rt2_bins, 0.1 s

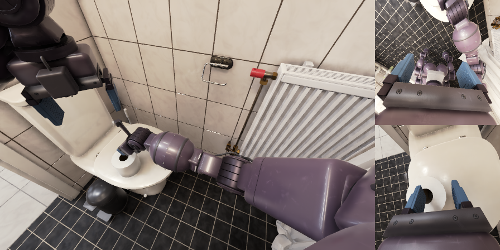R 820 83 138, 53 46 -72, 65 -76 0, 58. L 636 67 507, 0 0 -100, 0 -100 0, 94. Camera 360 -30 691, 63 -26 -73, -38 -92 0

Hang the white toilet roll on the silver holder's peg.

0 129 130 123 128 128 136 98 128 128 128 128 128 128 0
